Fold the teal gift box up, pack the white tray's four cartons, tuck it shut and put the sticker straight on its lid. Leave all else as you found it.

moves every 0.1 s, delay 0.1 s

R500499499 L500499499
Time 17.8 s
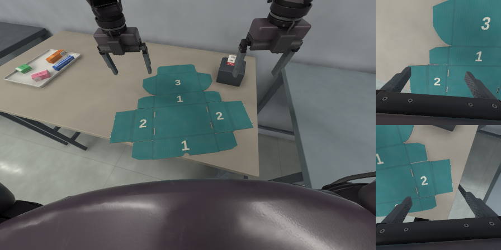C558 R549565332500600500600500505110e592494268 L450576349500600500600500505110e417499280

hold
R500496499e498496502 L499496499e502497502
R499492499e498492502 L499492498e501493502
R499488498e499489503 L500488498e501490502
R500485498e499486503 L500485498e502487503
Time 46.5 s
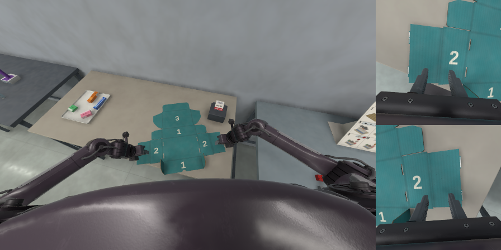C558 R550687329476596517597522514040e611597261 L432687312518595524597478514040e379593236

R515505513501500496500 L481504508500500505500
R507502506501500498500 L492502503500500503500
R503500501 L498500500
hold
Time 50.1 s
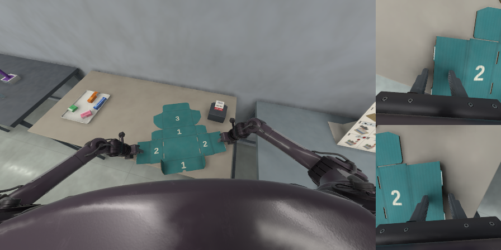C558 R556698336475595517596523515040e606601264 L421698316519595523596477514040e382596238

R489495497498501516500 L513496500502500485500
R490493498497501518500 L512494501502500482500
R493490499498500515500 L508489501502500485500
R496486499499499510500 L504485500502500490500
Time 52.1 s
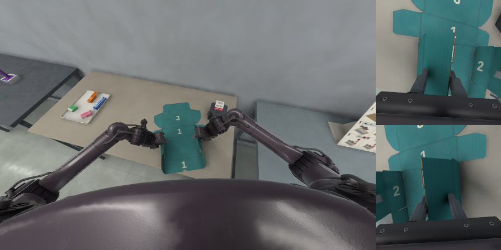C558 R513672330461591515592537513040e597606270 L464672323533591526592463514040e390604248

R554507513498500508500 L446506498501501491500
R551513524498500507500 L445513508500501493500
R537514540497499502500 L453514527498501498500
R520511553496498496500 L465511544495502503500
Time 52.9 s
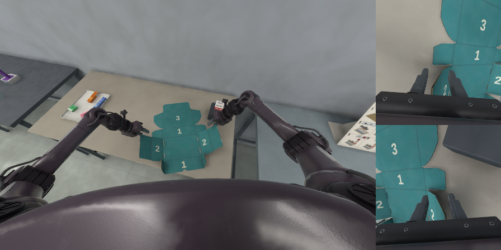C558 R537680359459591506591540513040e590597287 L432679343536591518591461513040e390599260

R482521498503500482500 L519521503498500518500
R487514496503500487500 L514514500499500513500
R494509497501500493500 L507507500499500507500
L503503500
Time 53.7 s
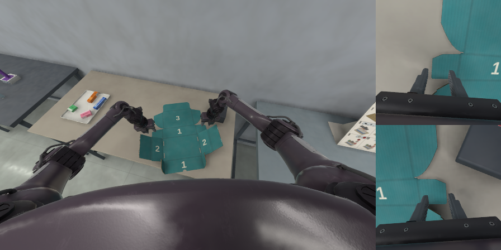C558 R530689363484598508598514515040e576597295 L439688349512598512598486514040e402602272

hold
R501499497 L500499498
hold
hold
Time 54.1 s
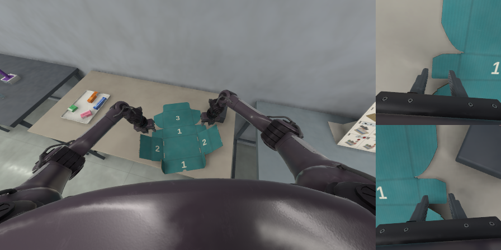C558 R530688362484598508598514515040e577597295 L438688349512598513598486514040e402602273

R501514499 L503514500
R502528501 L504528502500500501500
R501526500501500498500 L503527501500500502500
R500516500501500496500 L502517501500500503500
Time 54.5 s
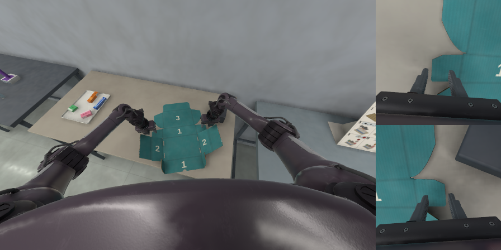C558 R530695363484598508598514514040e573598295 L439695350512599512598486514040e405603274

R499509498 L502509498500500503500
R498503498 L502503498
R497500497 L504500499
R493500496 L507500499
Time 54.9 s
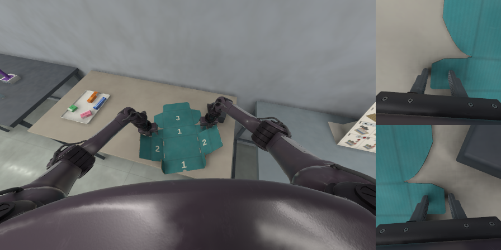C558 R530700363488599508598511515040e569599296 L440700350509599512598490514040e408604275

R490500496 L511500500
R489500496 L512500500
R491500497
R491499497 L510499500
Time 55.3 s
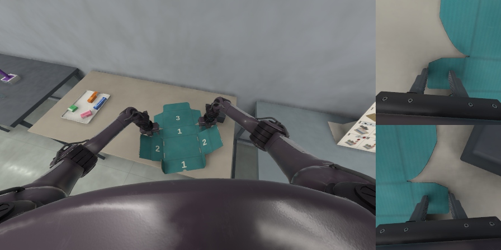C558 R528700363490599509599509514041e567599296 L442700350507599512599492515042e409605276

R491496497 L510496500e503497505
R491492497 L510492500
R489486497501499502500 L511486501501500498500
R487482496501500500500 L513482501500500500500
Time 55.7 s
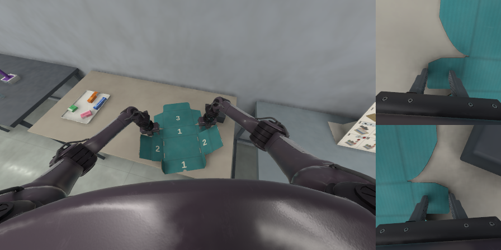C558 R528699362491599509599508514042e568599296 L442699350506599512599492515042e409604276

R484480496500500500500 L517480501500501500500
R481481496500499500500 L520481502500501500500
R482486496500499501500 L519486502500500499500
R487492497500500501500 L515492501500500499500
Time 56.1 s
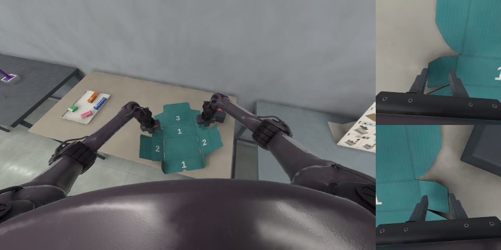C558 R525692362495599510599504514041e569598297 L444692351501599511599497515042e409603279

R498495499 L502495500
R499496499
hold
hold
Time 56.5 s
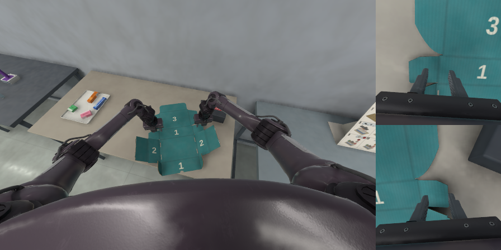C558 R521690361494599510599504514040e569598296 L448690351502599511599496514040e411603278

hold
L501499499
L501499499
R501499500
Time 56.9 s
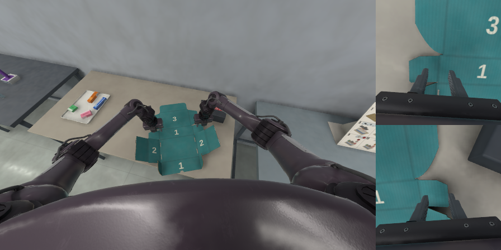C558 R521690361494599510599504514040e569598296 L448689351502599511599496515040e411603279

hold
R500499499
hold
hold
R503502499499499502500 L488501495499500498500
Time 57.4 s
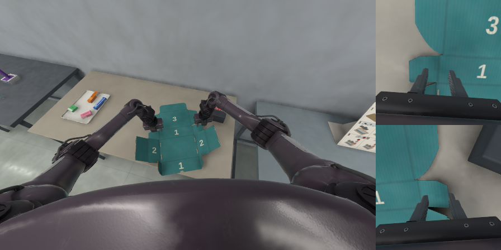C558 R521690362494599510599504514040e568598297 L448689351502599511599496514040e411603279

R506505499498498505500 L475503491497499496500
R507508499498498507500 L470505490496499494500
R506510499498499506500 L473507491497499494500
R506512499499500505500 L480512493499500493500
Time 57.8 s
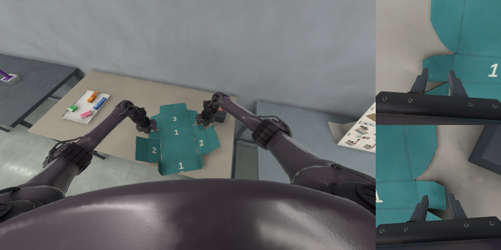C558 R524693362487599507598512516040e569598296 L438691348509599507598490516040e406602276

R505512499499500505500 L488516497501500493500
R503512498499500506500 L496516498501500493500
R497509498500500507500 L503512499501500493500
R494504497499500509500 L508505500502500491500
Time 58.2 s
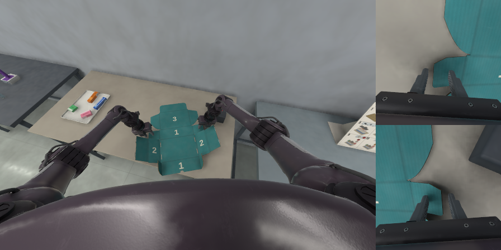C558 R525698362478598505597520516040e568599296 L434698347520598507597480516040e405603274

R491499496498500511500 L511499501502500489500
R489496496498500512500 L513496501502500488500
R488496496498500512500 L513496501502500488500
R491496497499500509500 L509497500502500492500
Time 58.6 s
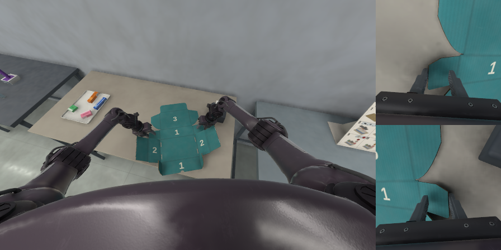C558 R521698362464593503592536515040e566599297 L437698348535593509592464515041e405604274

hold
hold
hold
R498491497500500502500 L508491500504499498500
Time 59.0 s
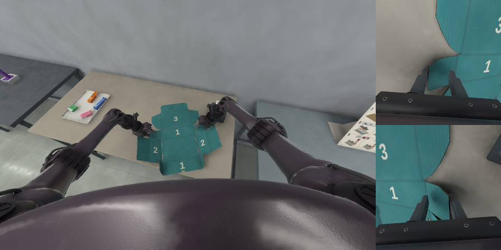C558 R519698362458591502590541515040e566599296 L439698348539592510590460515041e405604273

R496484496501501503500 L513482500507497497500
R493479495501501501500 L513478499505498500500
R490477495501500498500 L513477500501499503500
R483478496 L519478502
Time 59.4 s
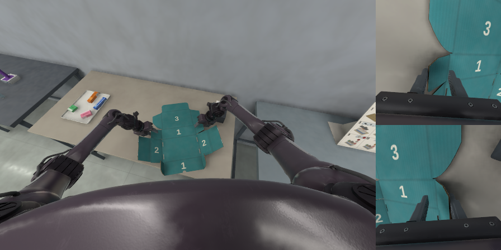C558 R517691361457590503589542515040e571601294 L443691349539590517590458514040e401605267

R476481495 L525481504500500500500
R469485494499500503500e491498505 L531486505501500497500e508501510
R466491493499500506500 L534491505501500494500
R467501493498500511500 L533501504502500490500
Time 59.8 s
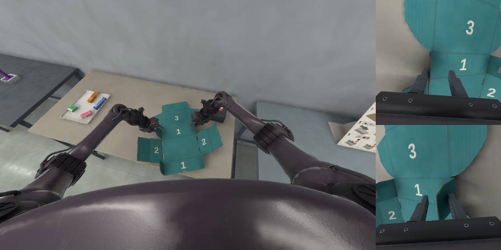C558 R505684359456590503589544515040e571601294 L455684351541590518589457515040e402605268

R471511493498500514500 L531511503503500486500
R479519494499500510500 L522521502502500490500
R487523496499500505500 L514524501501500495500
R494520497 L507520500
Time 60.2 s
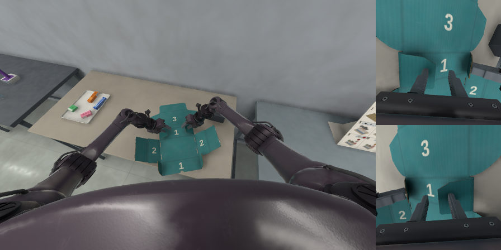C558 R494690357442582501581557514040e563602294 L466690353554582520581443513040e408608270

R499513498 L501513499
R502506498 L499506499
R503499498 L500500498500500501500
R505487498501500497500 L497488498499500503500
